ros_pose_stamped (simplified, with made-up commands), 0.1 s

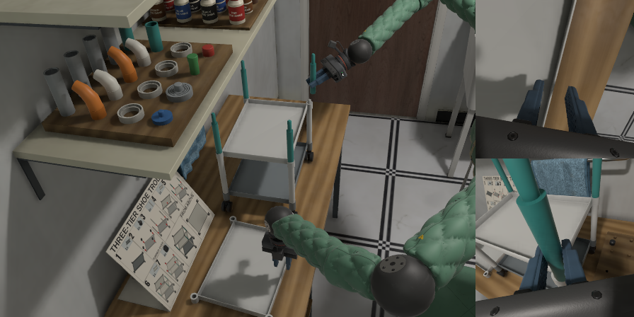R 721 -217 366, 77 50 -40, 54 -84 0, 20. L 698 393 67, 0 0 -100, -100 6 0, 30. Base. Camera 446 1259 1298, 29 -70 -65, -95 -30 -10
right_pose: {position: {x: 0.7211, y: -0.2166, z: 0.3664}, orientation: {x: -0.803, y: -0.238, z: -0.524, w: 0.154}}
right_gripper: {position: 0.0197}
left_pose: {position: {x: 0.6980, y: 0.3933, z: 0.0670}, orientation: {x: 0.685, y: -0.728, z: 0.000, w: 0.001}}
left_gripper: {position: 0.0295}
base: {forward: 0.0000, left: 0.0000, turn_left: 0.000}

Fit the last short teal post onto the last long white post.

right_pose: {position: {x: 0.7146, y: -0.2108, z: 0.3681}, orientation: {x: -0.802, y: -0.248, z: -0.520, w: 0.159}}
right_gripper: {position: 0.0002}
left_pose: {position: {x: 0.6978, y: 0.3932, z: 0.0669}, orientation: {x: 0.685, y: -0.728, z: 0.001, w: 0.001}}
